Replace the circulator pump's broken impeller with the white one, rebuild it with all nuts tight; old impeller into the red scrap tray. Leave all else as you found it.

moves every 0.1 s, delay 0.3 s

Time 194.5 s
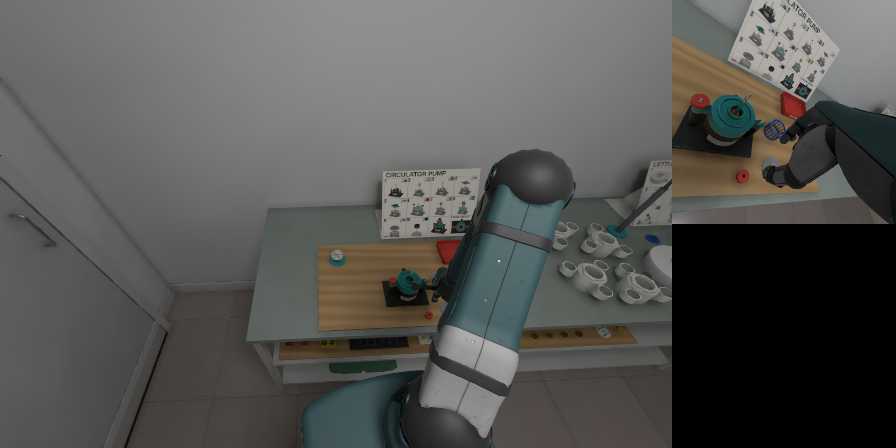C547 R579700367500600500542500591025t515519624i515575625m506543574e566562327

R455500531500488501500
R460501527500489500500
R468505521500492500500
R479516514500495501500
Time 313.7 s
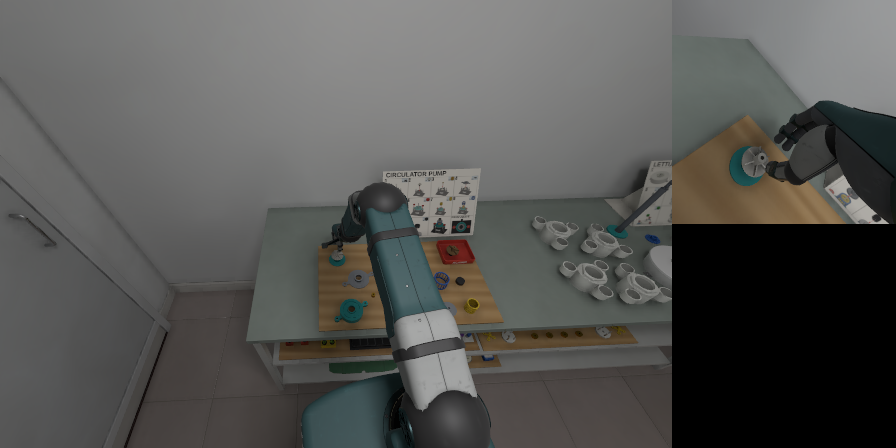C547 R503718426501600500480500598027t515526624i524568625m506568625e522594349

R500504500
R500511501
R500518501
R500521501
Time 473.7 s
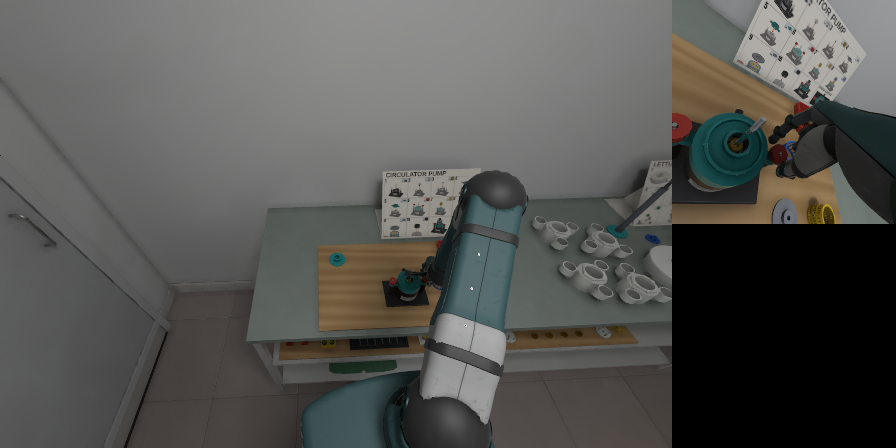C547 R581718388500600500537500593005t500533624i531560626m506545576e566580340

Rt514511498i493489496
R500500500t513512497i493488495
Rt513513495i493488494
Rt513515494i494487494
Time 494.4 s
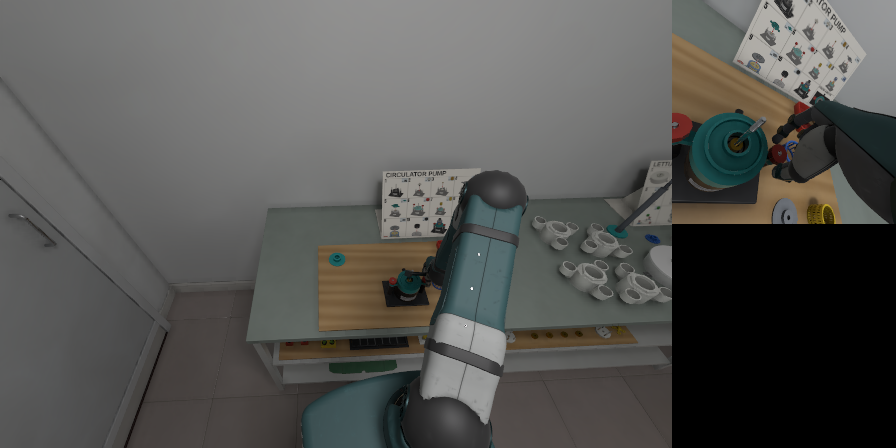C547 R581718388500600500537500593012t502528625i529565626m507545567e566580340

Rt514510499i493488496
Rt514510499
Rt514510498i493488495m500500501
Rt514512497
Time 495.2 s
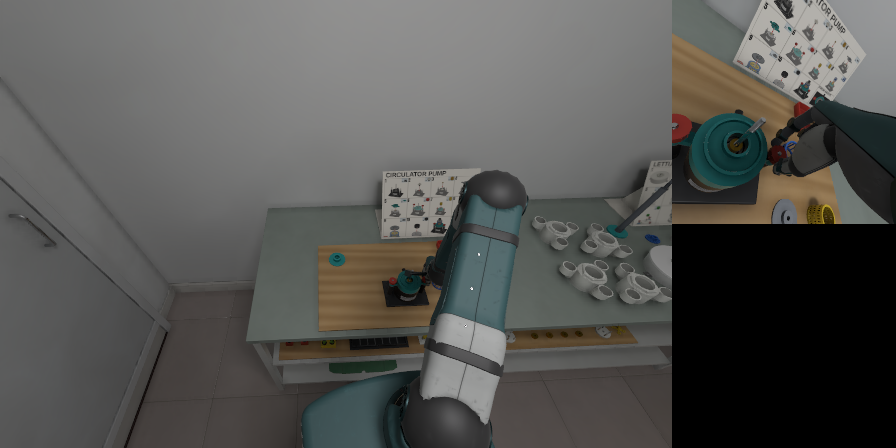C547 R581718388500600500537500593006t505531625i525560626m507545569e566580340

hold
Rt506499500i497502500
Rt504496500i498504500
Rt503496500i499505500
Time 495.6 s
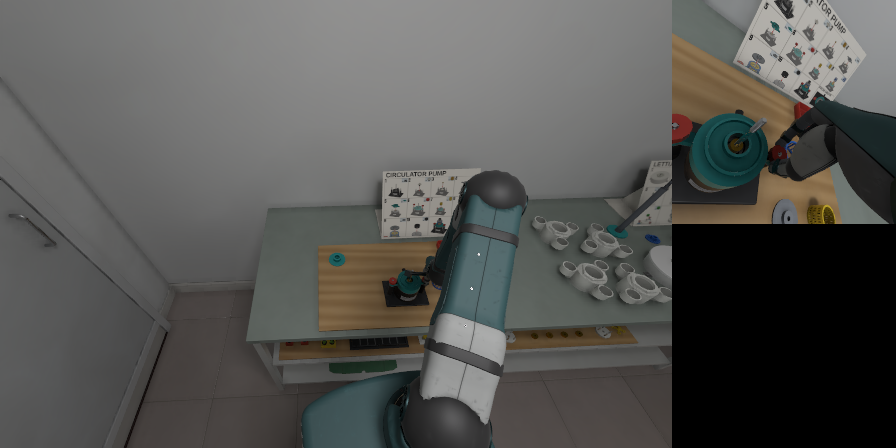C547 R581718388500600500537500593010t512529625i517563626m507545569e566580340

Rt497497500i502503500
Rt489500500i509500500
Rt484504500i514496500
Rt485507500i514493500
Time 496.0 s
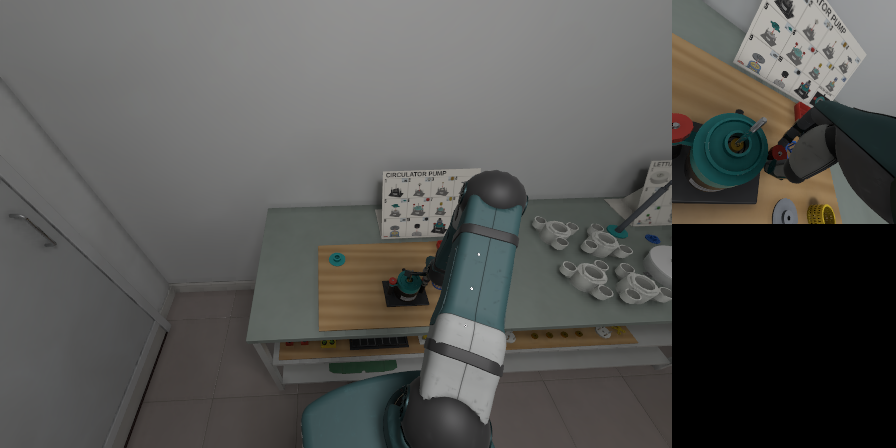C547 R581718388500600500537500593016t517526625i515567626m507545569e566580340

Rt493509499i507492499
Rt504513499i498488498
Rt512516498i492484495
Rt515511499
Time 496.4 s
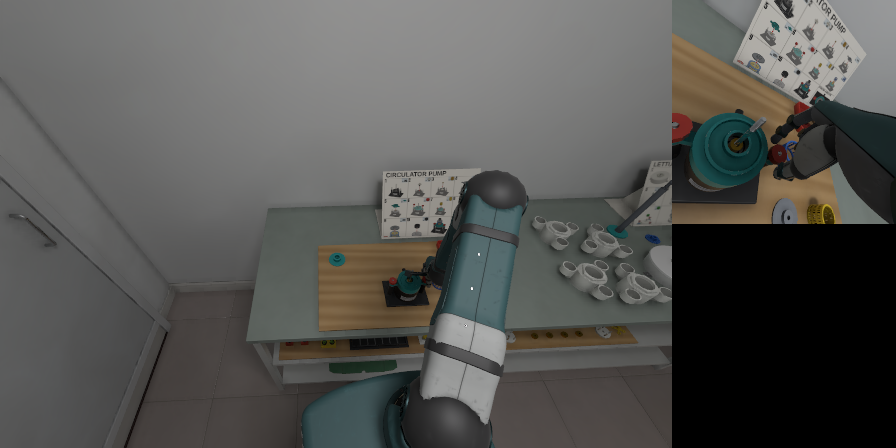C547 R581718388500600500537500593010t500529625i530563626m507545569e566580340

hold
Rt514510498i494489495
Rt513512497i493488495
Rt514513496
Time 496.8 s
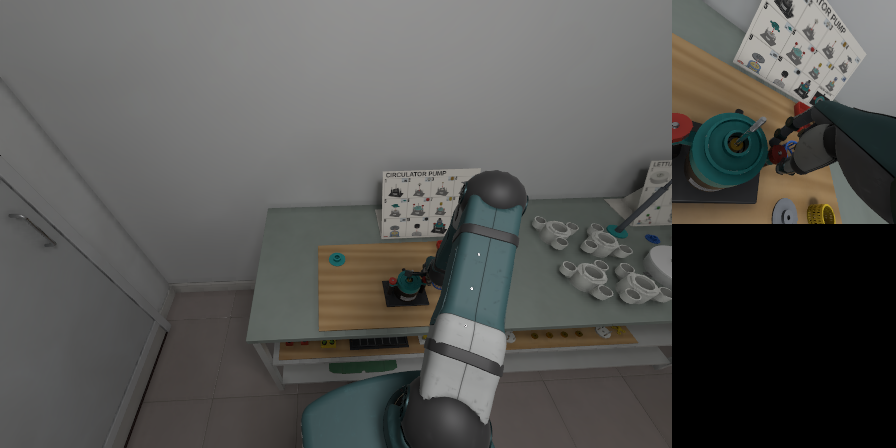C547 R581718388500600500537500593003t503534625i528558626m507545569e566580340

Rt514515495i494487494
Rt513516494i494487494
Rt512517494
Ri497484495
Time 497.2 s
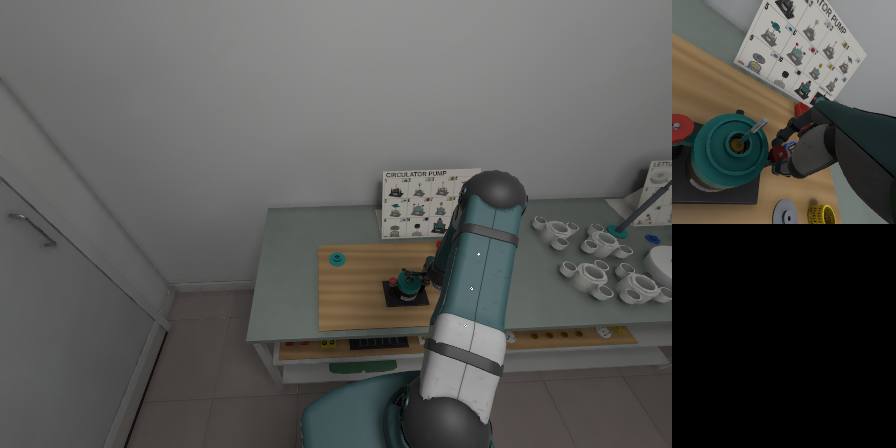C547 R581718388500600500537500593007t507530625i524560626m507545569e566580340

Rt504500500i497501501
Rt503497500i498504501
Rt502495500i498505500
Rt499496500i500504499
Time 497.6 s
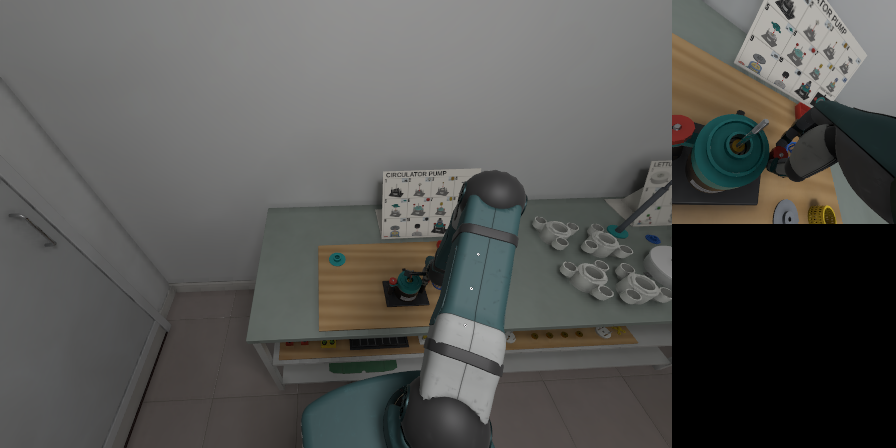C547 R581718388500600500537500593010t515529625i517563626m507545569e566580340

Rt492498500i506502499
Rt486503500i513498500
Rt484507500i515494500
Rt489509500i510492500
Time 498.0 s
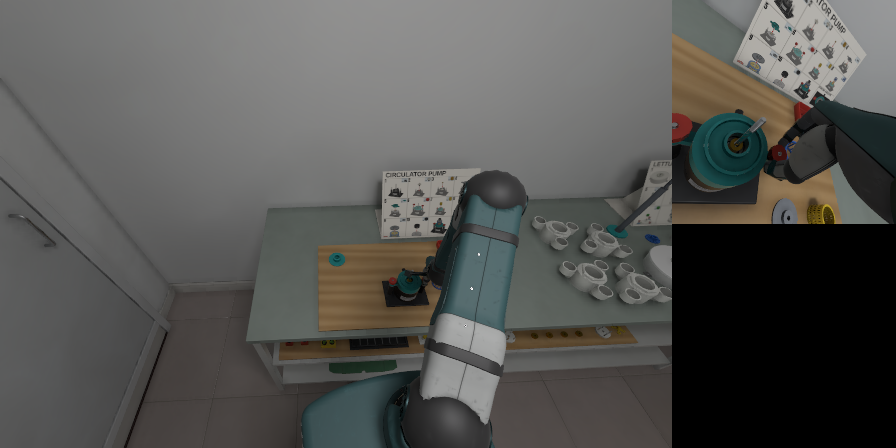C547 R581718388500600500537500593017t516525625i515568626m507545569e566580340

Rt499511499i501489498
Rt509515498i494485496
Rt513516497i492483495
Rt514510499i493488496
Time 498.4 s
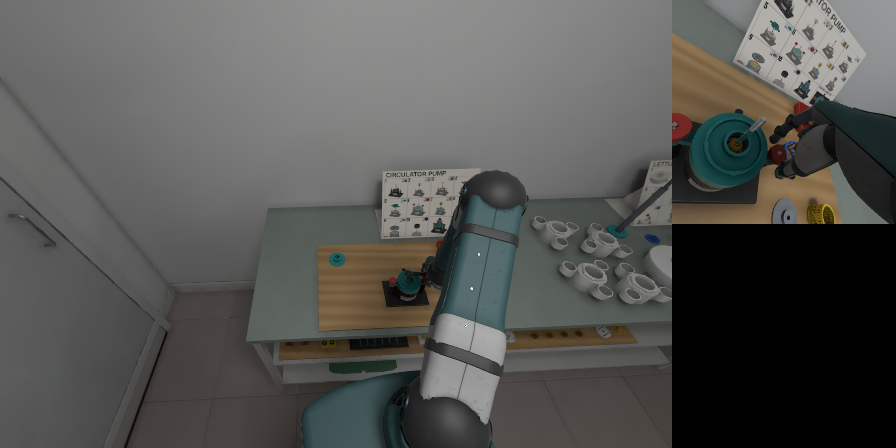C547 R581718388500600500537500593008t499531625i531562626m507545569e566580340

Rt514510499
Rt515510498
Rt516512497i494488495
Rt516513495i494488494
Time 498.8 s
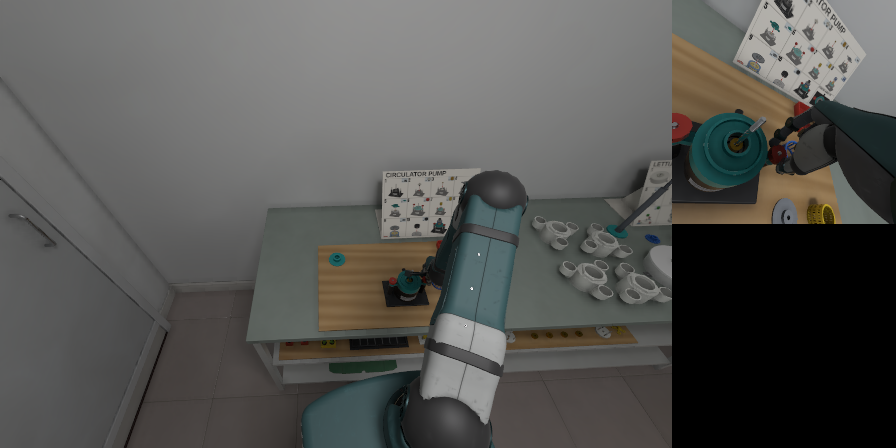C547 R581718388500600500537500593002t502534625i527558626m507545569e566580340

Rt514515495i493488494
Rt513516494
Ri496486495
Rt511518494
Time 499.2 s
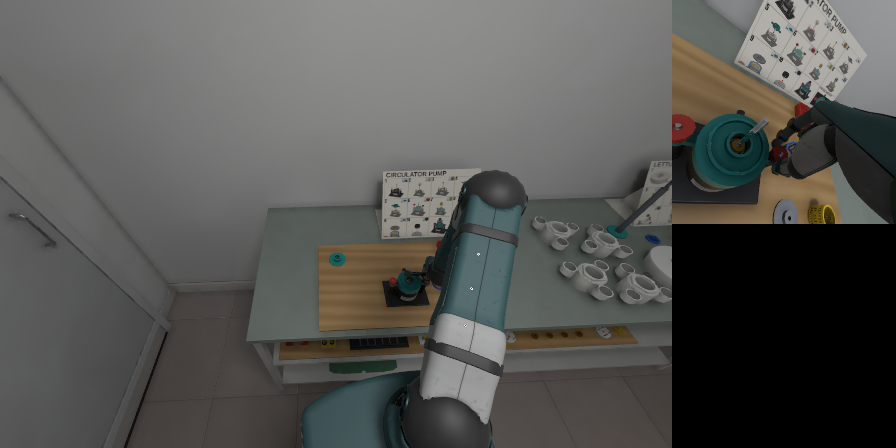C547 R581718388500600500537500593007t508531625i523560626m507545569e566580340

Rt505499500i496504500
Rt501494500i497507500
Rt500493500i497507500
Rt494496500i503504500
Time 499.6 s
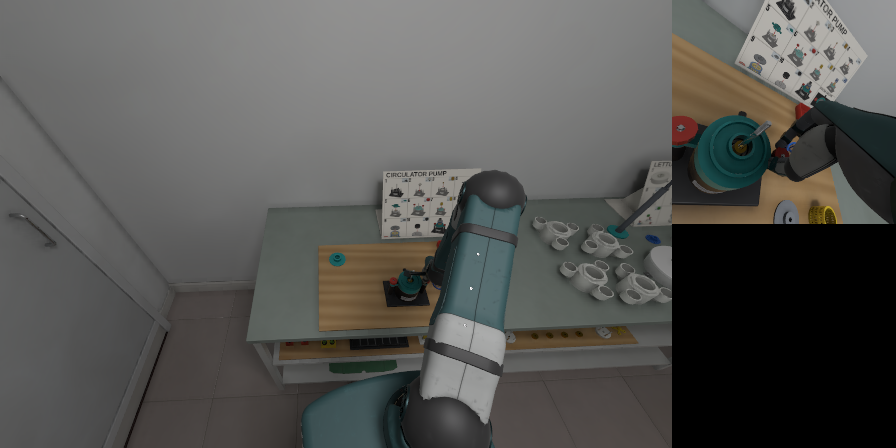C547 R581718388500600500536500593007t517531624i517561626m507545569e566580340

Rt488500500i511500500
Rt484505500i515495500
Rt486508500i513493500
Rt495510500i505491499
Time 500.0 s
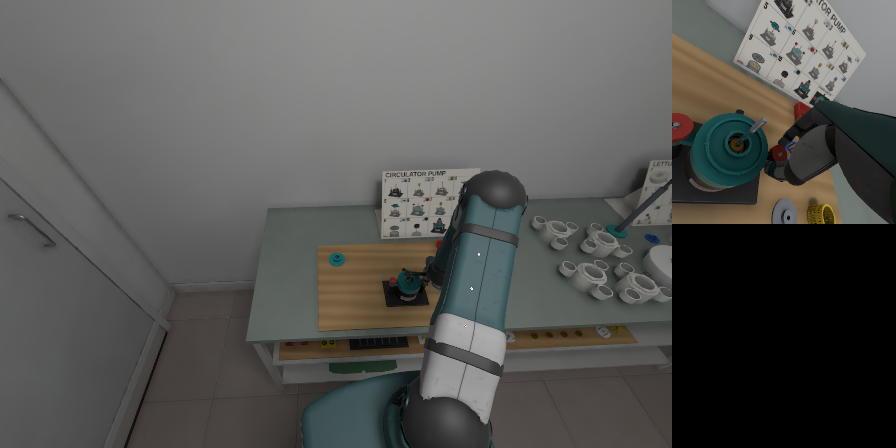C547 R581718388500600500537500593017t514524624i517568626m507545569e566580340

Rt505514499i496487497
Rt513516498i492483495
Rt515511499i493488497
hold
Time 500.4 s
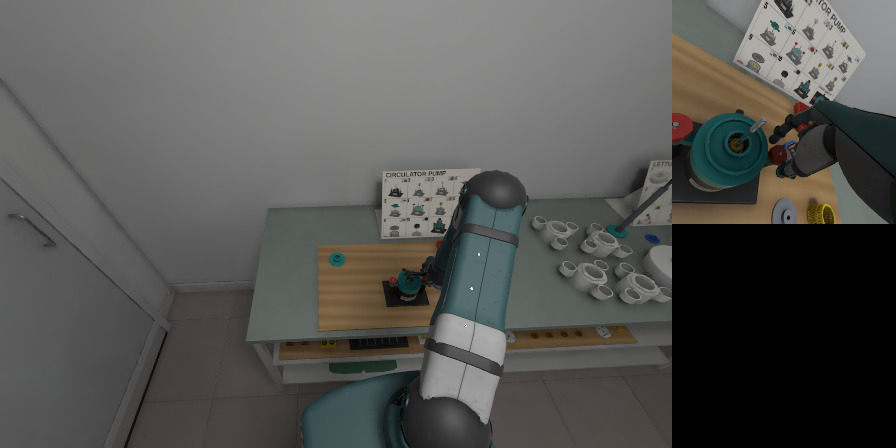C547 R581718388500600500537500593005t500533625i531560626m507545569e566580340

Rt514511498i494489496
Rt515512497i494489495
Rt515513496i493488494
Rt516514495
Ri494487494
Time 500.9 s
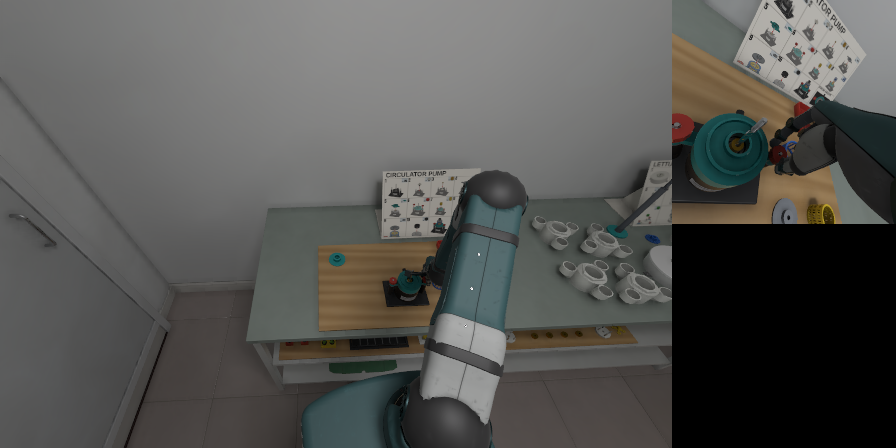C547 R581718388500600500537500593003t503533625i527558626m507545569e566580340

Rt517517495i496486495
hold
Rt512499501i497503501
Rt512496500i498505500
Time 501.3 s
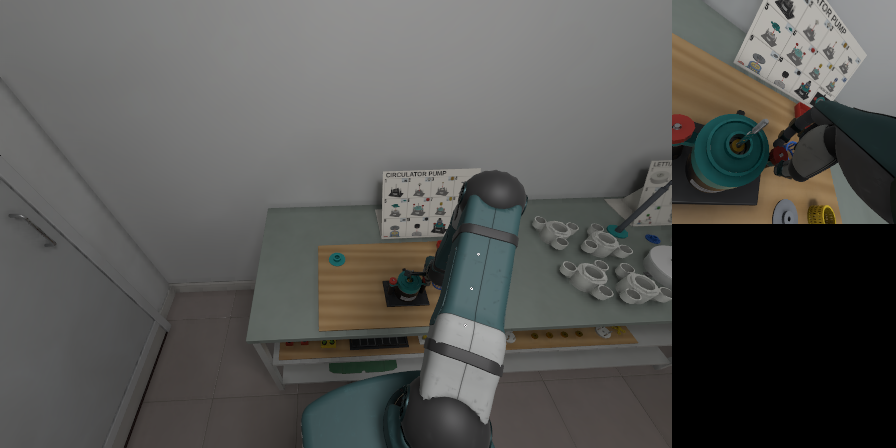C547 R581718388500600500537500593007t504531624i520560626m507545569e566580340

Rt510495500i498506500
Rt500497500i501504500
Rt491499500i508501500
Rt485504500i513496500
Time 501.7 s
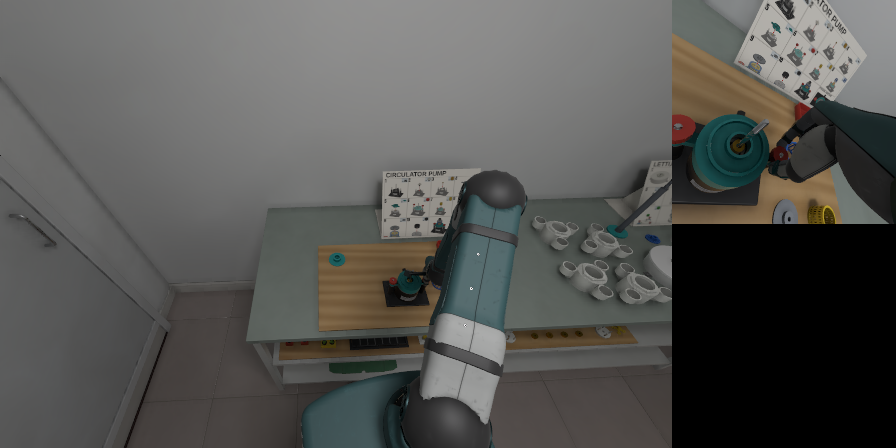C547 R581718388500600500536500593013t514527625i516565627m507545569e566580340

Rt484507500i514493500
Rt491509500i508492499
Rt502512500i500489498
Rt511516498i494485495
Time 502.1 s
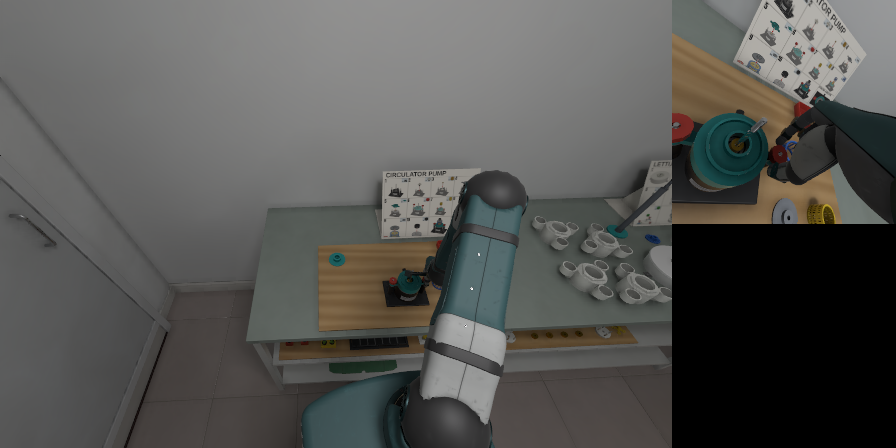C547 R581718388500600500537500593016t509525625i522567626m507545569e566580340

Rt513516497i492484495
Rt515511498i494489496
Ri494489496
Ri494489495
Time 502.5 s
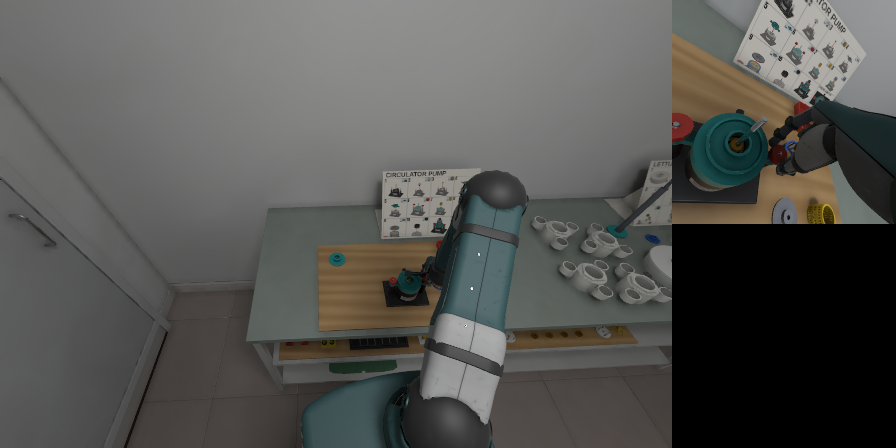C547 R581718388500600500537500593002t501534625i529557625m507545569e566580340

Rt513513496i493489495
Rt514514495
Rt515515495i494488495
Rt515517495i495487495
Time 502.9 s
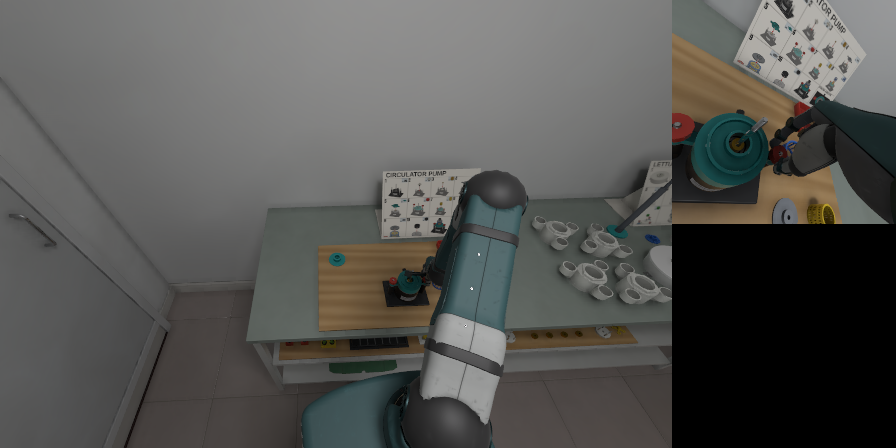C547 R581718388500600500537500593004t505532625i527557626m507545569e566580340

hold
hold
Rt502495500i497507501
Rt502492500i496510501
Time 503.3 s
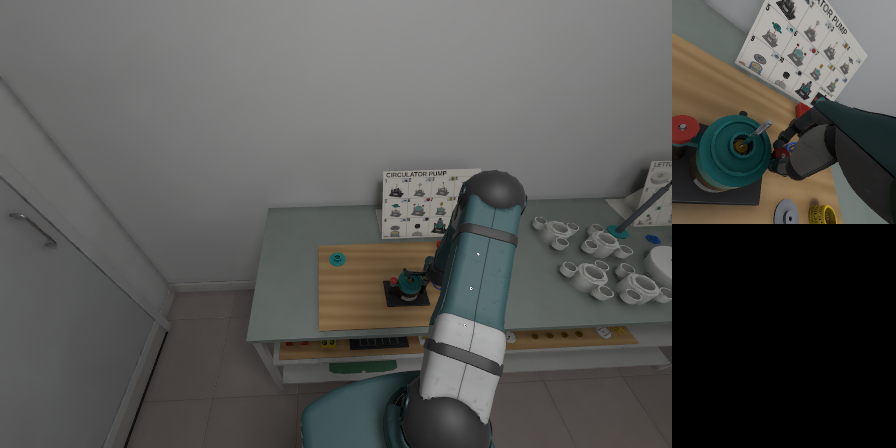C547 R581718388500600500536500593005t515532625i520558625m507545569e566580340

Rt501493500i497510501
Rt495495500i504505500
Rt488501500i512499500
Rt484506500i515494500
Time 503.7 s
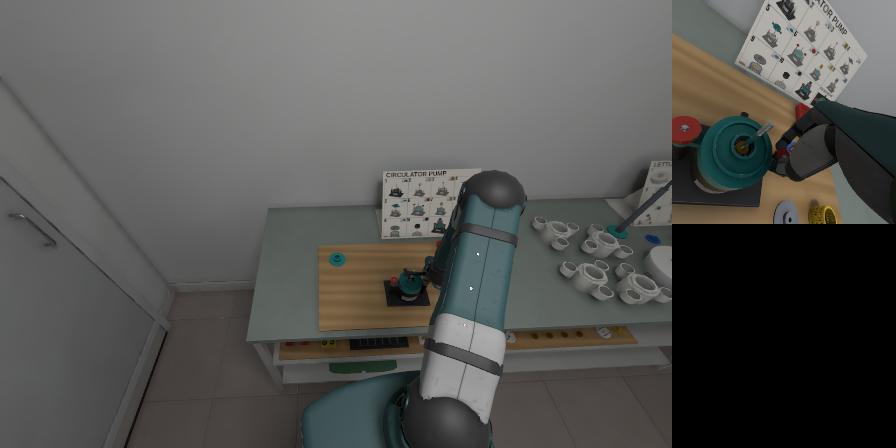C547 R581718388500600500536500593010t516529625i516563626m507545569e566580340

Rt488508500i512492500
Rt497510500i503490499
Rt507514499i495486497
Rt512517498i491483495
